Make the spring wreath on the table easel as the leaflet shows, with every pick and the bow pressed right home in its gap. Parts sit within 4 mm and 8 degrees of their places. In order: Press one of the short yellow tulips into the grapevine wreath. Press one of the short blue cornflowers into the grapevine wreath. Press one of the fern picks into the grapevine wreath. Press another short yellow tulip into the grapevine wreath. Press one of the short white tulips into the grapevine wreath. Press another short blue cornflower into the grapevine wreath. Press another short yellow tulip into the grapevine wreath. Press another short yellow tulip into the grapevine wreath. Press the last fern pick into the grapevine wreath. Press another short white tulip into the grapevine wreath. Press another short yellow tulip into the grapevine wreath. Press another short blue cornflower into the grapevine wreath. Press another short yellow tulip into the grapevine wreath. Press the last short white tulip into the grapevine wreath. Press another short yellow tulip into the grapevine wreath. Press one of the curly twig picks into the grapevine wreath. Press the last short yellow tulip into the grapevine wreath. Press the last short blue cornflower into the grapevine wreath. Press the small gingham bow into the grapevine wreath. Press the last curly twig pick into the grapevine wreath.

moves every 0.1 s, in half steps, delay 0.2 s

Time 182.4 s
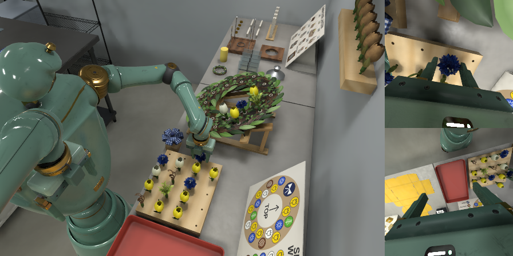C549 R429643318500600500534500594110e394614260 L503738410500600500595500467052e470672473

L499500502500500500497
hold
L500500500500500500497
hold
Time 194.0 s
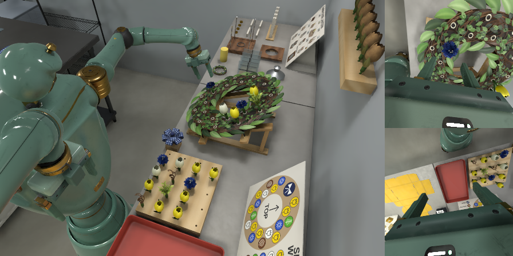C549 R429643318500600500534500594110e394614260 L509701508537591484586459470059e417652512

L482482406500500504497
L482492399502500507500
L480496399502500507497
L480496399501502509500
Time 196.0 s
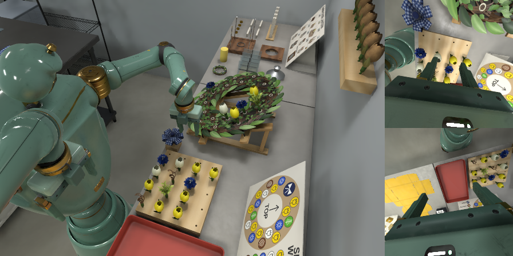C549 R429643318500600500534500594110e394614260 L491697410508600496594491467054e466653483

L484524405503500510500
L484524405502500507500
L482524406502500507500
L483524408502500507500
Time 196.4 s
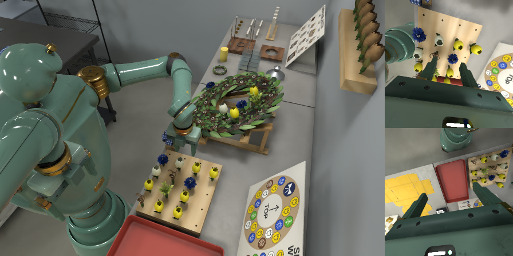C549 R429643318500600500534500594110e394614260 L488702390501600499594499467054e477654464

L485526407502500507500
L487530408500500504500
L485532409
L484534411499500502500e497530411
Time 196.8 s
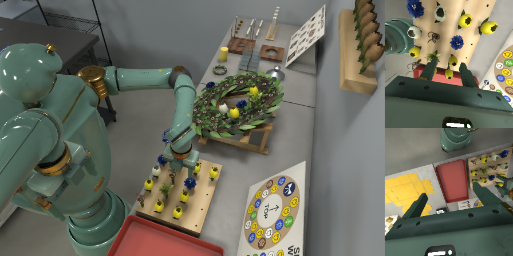C549 R429643318500600500534500594110e394614260 L484708370496600502594504467054e483656444

L485536413499500502500
L490542428
L494550447
L497552469
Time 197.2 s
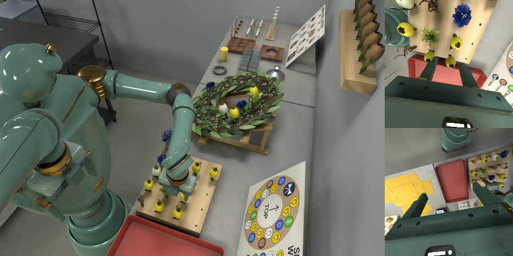C549 R429643318500600500534500594110e394614260 L481715352494600503594506467054e482661425

L499550485
L500546496
L500544500
L500540500
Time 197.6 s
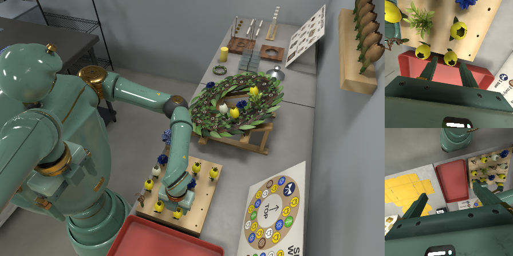C549 R429643318500600500534500594110e394614260 L480726346494600502594506467054e480668417

L500536500
L500526500
L499516502
L499506502
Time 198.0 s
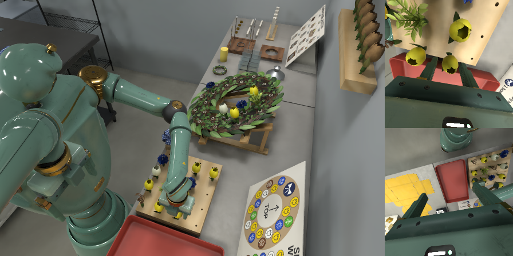C549 R429643318500600500534500594110e394614260 L481734346494600502594506467054e478673417

hold
hold
L500500500500500500495
hold
L500498500500500500495
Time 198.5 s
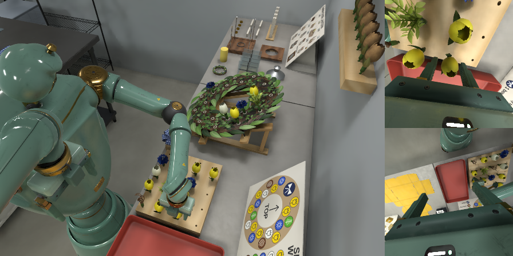C549 R429643318500600500534500594110e394614260 L481736346495600502594506467054e478675417

hold
L498498499500500500495
hold
L499500502500500500495
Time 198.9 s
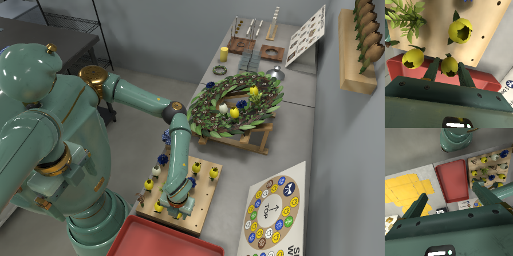C549 R429643318500600500534500594110e394614260 L481735346494600502594506467044e478675417

hold
L499500502500500500495
hold
L500500500500500500495
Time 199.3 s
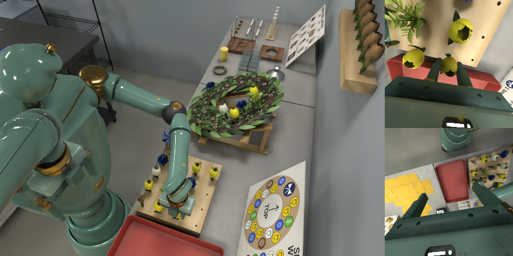C549 R429643318500600500534500594110e394614260 L481735346494600502594506467035e478675417

hold
hold
L498500499500500500504
hold
L500500500
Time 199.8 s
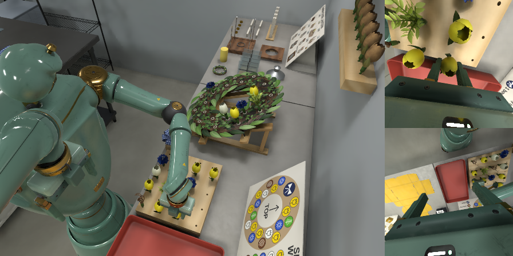C549 R429643318500600500534500594110e394614260 L481735346494600502594506467035e478675417

hold
hold
L500492500
L500484500
L501472498
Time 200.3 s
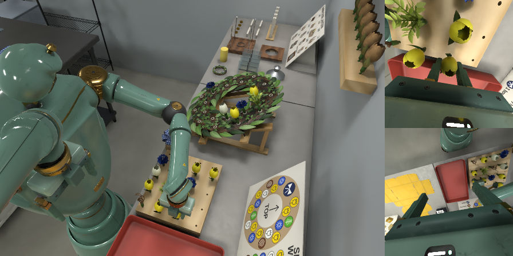C549 R429643318500600500534500594110e394614260 L480735346494600502594507467034e478675416

L501464498
L500458500
L500454500
L500444500
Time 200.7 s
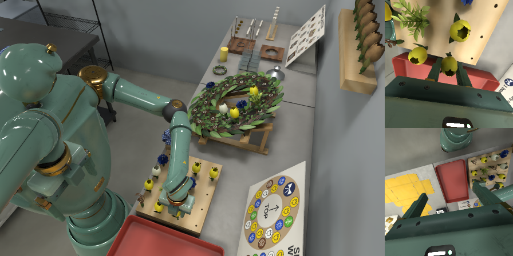C549 R429643318500600500534500594110e394614260 L480731346493600503594507467034e479672416

L498434499
L497422501
L498412506
L499410519
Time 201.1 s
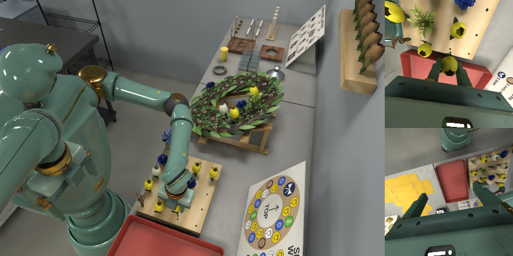C549 R429643318500600500534500594110e394614260 L480719346494600502594506467033e480664417

L500414534500500500500
L500424551
L500434564501500498500e506460560
L499452577501500498500
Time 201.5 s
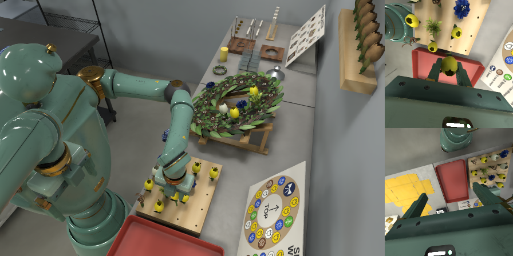C549 R429643318500600500534500594110e394614260 L480701349495600501594505467033e482651421

L500466585499500497500
L503474591499500497500
L504478593500500496500
L506480594500500496500
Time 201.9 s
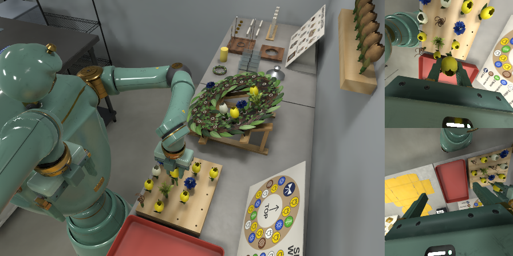C549 R429643318500600500534500594110e394614260 L481691364497600500594503467033e483645436

L504480593500500496500
L501482594500500496500
L501484596500500494500
L501484596500500494500
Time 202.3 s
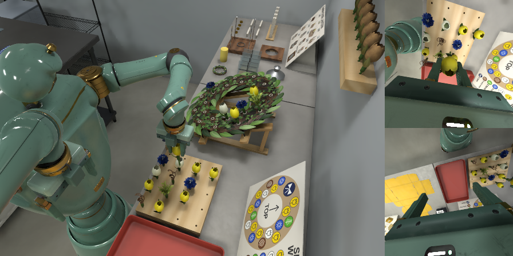C549 R429643318500600500534500594110e394614260 L482686383500600499594499467033e480642455

L501484594498500493500
L499484594498502493500
L499482596498500493500
L499480596498500493500
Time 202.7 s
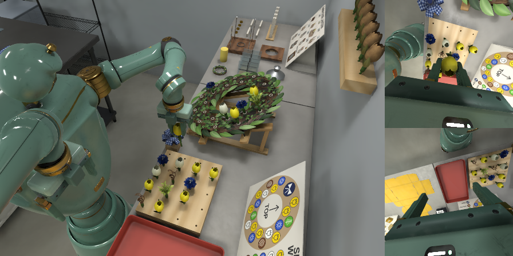C549 R429643318500600500534500594110e394614260 L482683402505600497594494467033e471642474

L501480596499500491500
L501486594499500491500
L501492594498500493500
L501496596498500493500
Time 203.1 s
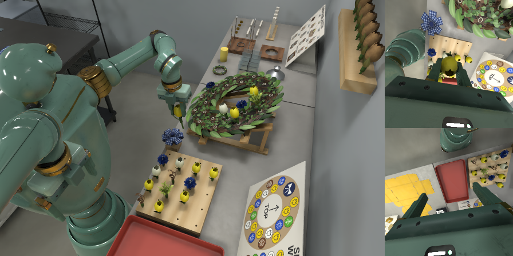C549 R429643318500600500534500594110e394614260 L482679422512599495594487467033e458644492

L501498596499500491500
L501502596499500491500
L497506593498500493500
L499508594498498493500
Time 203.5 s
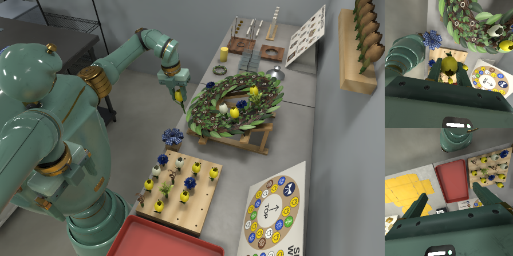C549 R429643318500600500534500594110e394614260 L482677441517598493593481467033e440649505

L502510592499498491500
L503512595498500493500
L505514596498500493500
L505512596498500493500e438528507
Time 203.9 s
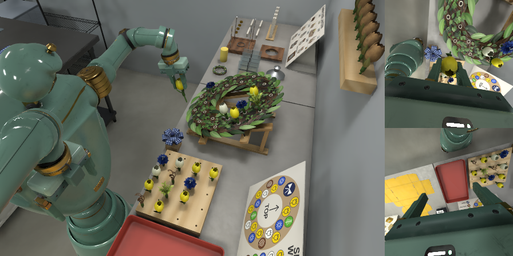C549 R429643318500600500534500594110e394614260 L482679461523597491592476468033e421653511

L502510597498500493500
L501508594498500493500
L503510595e469528497
L504512593500498496500
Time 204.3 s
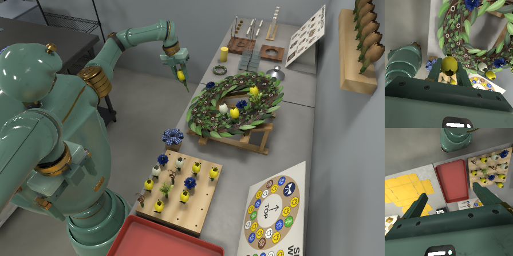C549 R429643318500600500534500594110e394614260 L483682481527596489590471468033e407659513

L507516590500498496500
L512528581
L518542571501500498500e506526496
L528558551501500498500
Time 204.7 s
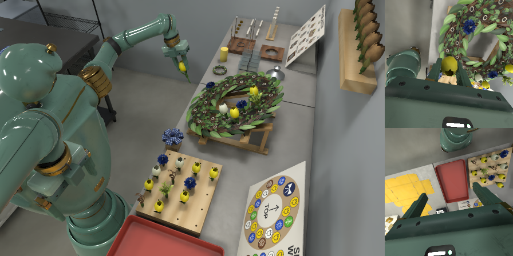C549 R429643318500600500534500594110e394614260 L484684500530594487589467469033e402664512

L532568529
L529568509
L525560496e508522495
L520548492
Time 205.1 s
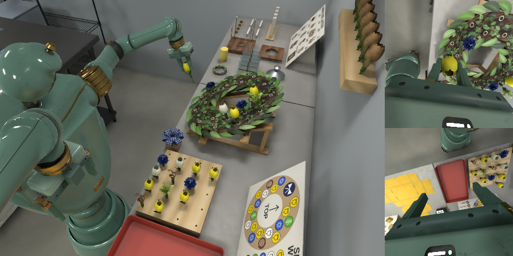C549 R429643318500600500534500594110e394614260 L489696511531594487589467469033e404668512

L517540494
L517534494
L515530493
L510522495
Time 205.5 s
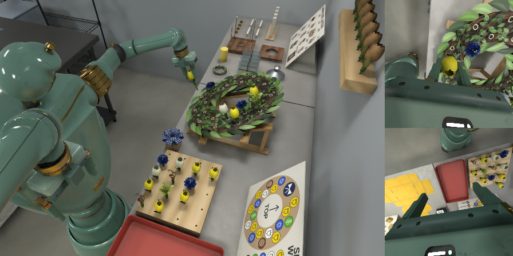C549 R429643318500600500534500594110e394614260 L493707511531594488589466469033e406671511

L505514498
L502506501
hold
hold
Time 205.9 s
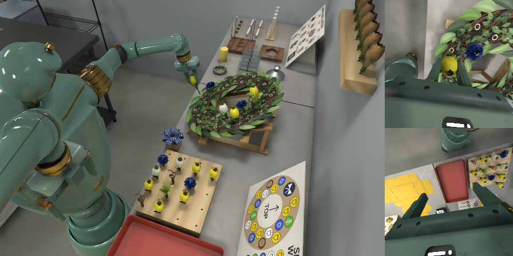C549 R429643318500600500534500594110e394614260 L496712510531594488589466469033e407672511

hold
L501500498501500498500
L503504497
L505508498501500498500
L507510498501498498500e503510499
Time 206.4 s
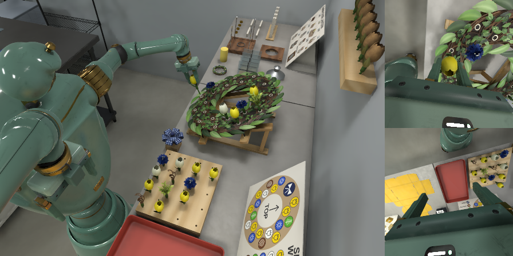C549 R429643318500600500534500594110e394614260 L496713510532594488589466469033e407672511

L507510498
L505508498501500498500
L503506497
L501510498
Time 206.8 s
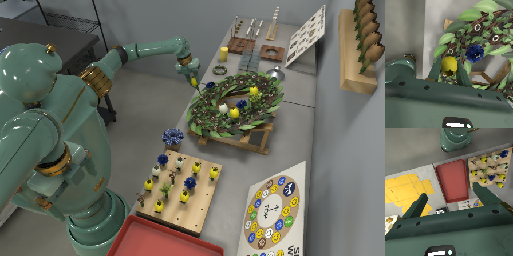C549 R429643318500600500534500594110e394614260 L497715510533594489589465470033e408673510

L503512499
L504512500
L506510500
L504508500
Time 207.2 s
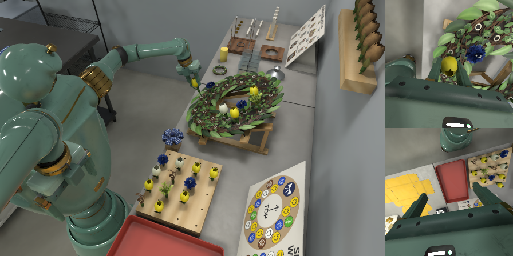C549 R429643318500600500534500594110e394614260 L498717509533594489588465469033e408673510

L505508498
L505510498
L505510498
L505512498
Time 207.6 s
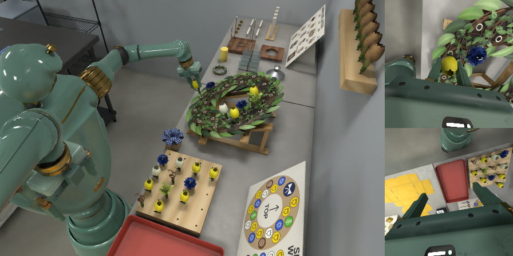C549 R429643318500600500534500594110e394614260 L499719509533594489588465469033e409673510

L505512498
L505514498
L505516498e503510497
L507518498
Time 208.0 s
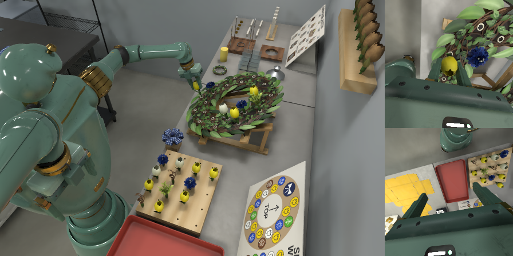C549 R429643318500600500534500594110e394614260 L500721509533594489588465469033e410673510

L507516498
L505516498
L505516498
L505518498
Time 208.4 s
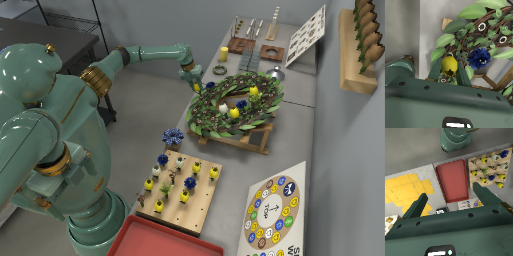C549 R429643318500600500534500594110e394614260 L501723508533594489588465469033e410674510

L507520498
hold
hold
L507516498
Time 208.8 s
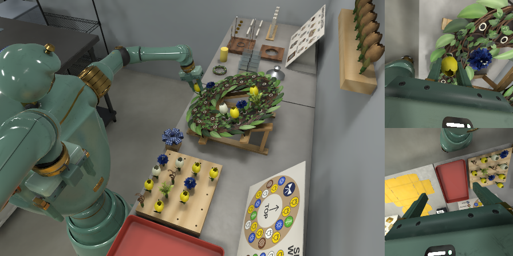C549 R428643318500600500534500594110e394614260 L501724508534593489588464469033e411674510

hold
L505512498
L503506499
L500500500498500499515
L500498500498500499513
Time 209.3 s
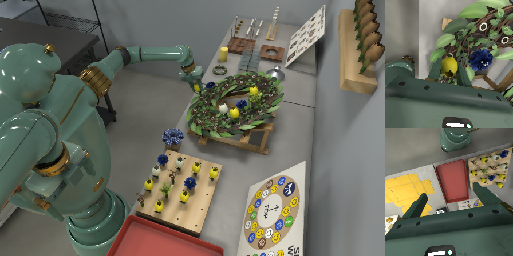C549 R428643318500600500534500594110e394614260 L501724508533594489588465469033e411674510

hold
hold
hold
hold
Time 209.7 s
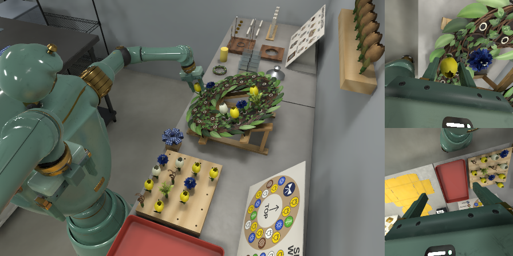C549 R429643318500600500534500594110e394614260 L502724508533594489588465469046e411674510

hold
L496494500
L493486502
L488474504
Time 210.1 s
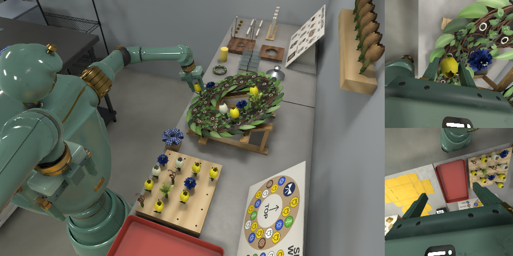C549 R429643318500600500534500594110e394614260 L502724508534593488588465469046e411674510

L483464505e489500500
L479454505
L476444502
L474438484e484490503
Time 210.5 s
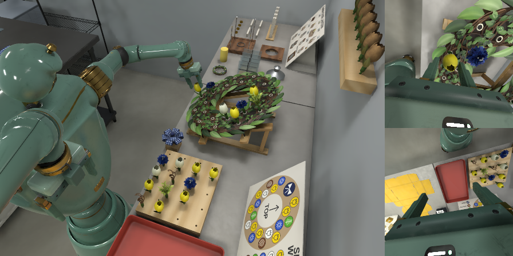C549 R429643318500600500534500594110e394614260 L499718509534593489588464469046e408674510

L477434459
L484446434501500503500
L492460418500500504500e513478505
L500472408500500506500
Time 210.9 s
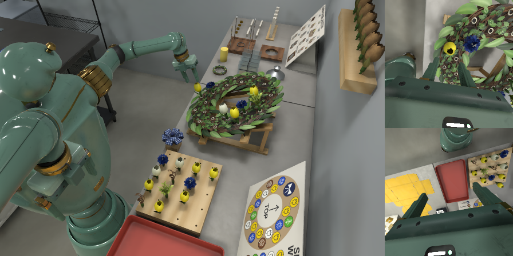C549 R429643318500600500534500594110e394614260 L494705504534593489588464469046e405672511

L506480404500500506504
L506484402502502507500e546470502
L506482402502502507500
L506480404502500507500
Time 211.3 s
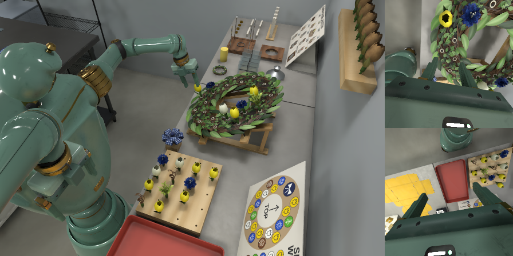C549 R429643318500600500534500594110e394614260 L494700485530595490590468469050e409666512

L505484401501500509500
L500488402503500510500
L496490402503502510500
L489492404503502510500
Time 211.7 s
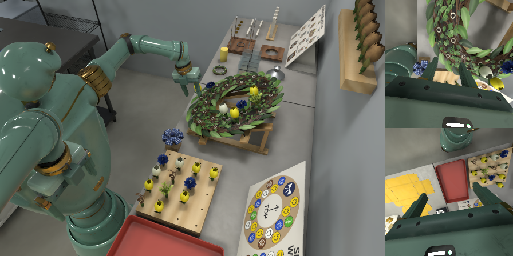C549 R429643318500600500534500594110e394614260 L495697465525597492591474469050e421659511

L482496404502500511500
L477502406502500511500
L473506407502500511500
L466512413502500511500
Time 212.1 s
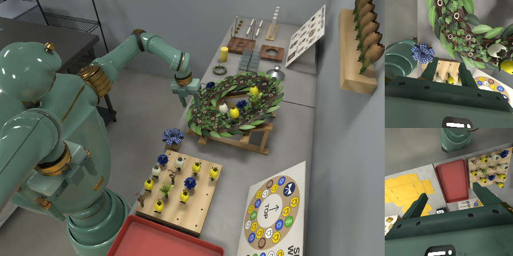C549 R429643318500600500534500594110e394614260 L493696445518598495593481468050e437651506

Re499500502 L460516417502500511500e564474455
L457520420502502511500
L455520419503502510500
L449522419503500510500
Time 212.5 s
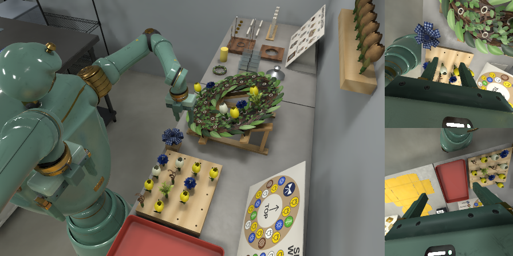C549 R429643318500600500534500594110e394614260 L486699427510599497594490468050e452646497

L446522420503500510500
L447524418500500511500
L451524420501500509500
L450524422501500509500e549486414
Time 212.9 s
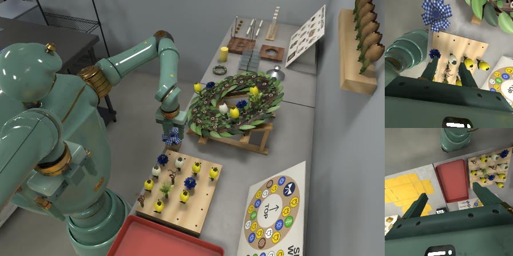C549 R429643318500600500534500594110e394614260 L475703410503600500594497467050e465642484

L448524421501500509500
L451524420500500506500
L453528421500500504500
L454532423499500504500
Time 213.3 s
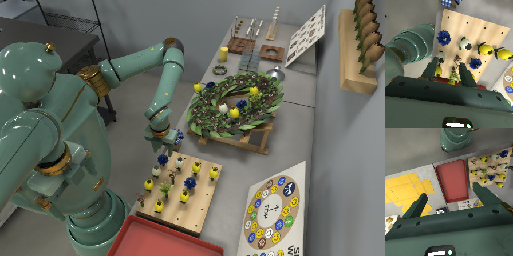C549 R429643318500600500534500594110e394614260 L465709394497600502594504467050e475639466

L454538428499500504500
L462544441
L471550457
L480550473
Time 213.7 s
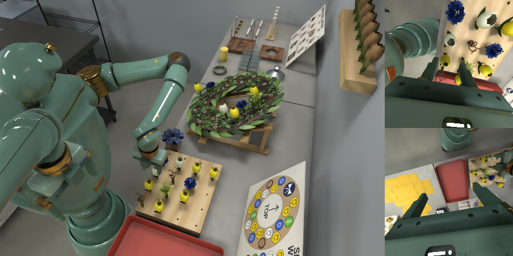C549 R429643318500600500534500594110e394614260 L455716379494600503594506467050e481641445

L488548487
L493544495
L498542499
L499538502
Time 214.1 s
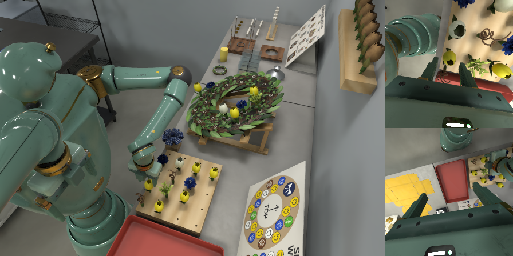C549 R429643318500600500534500594110e394614260 L451726374494600502594506467050e483648435

L499534502
L497524501
L498516499
hold
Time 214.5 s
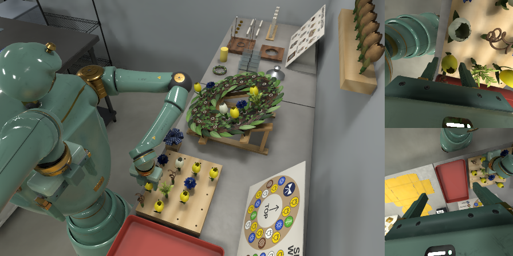C549 R429643318500600500534500594110e394614260 L451734374494600502594506467050e483654435

hold
hold
L503508503501500503495
hold
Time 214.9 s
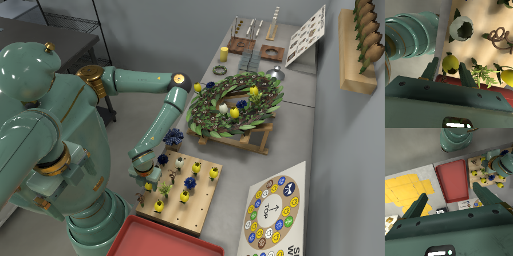C549 R429643318500600500534500594110e394614260 L451734374496600501594505467050e483655434

L501508503501500503495
hold
L500506500503500503495
hold
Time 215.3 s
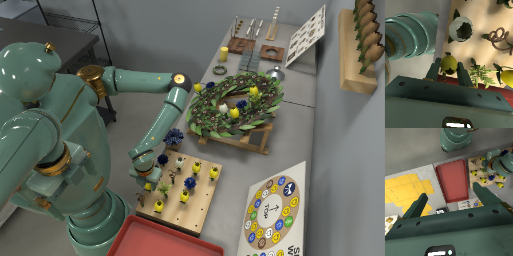C549 R429643318500600500534500594110e394614260 L451735374496600501594504467039e483655435

L502506501501500503495
hold
L502506501500500500495
hold
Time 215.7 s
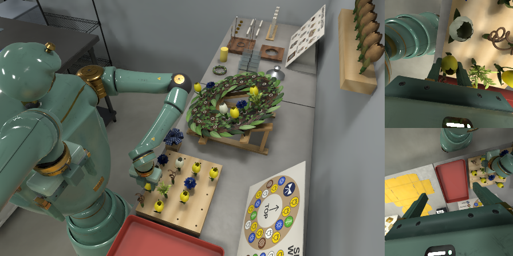C549 R429643318500600500534500594110e394614260 L451735374494600502594506467034e483655434

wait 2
L504498501
L504488501
L503476499
L503466499499500497504
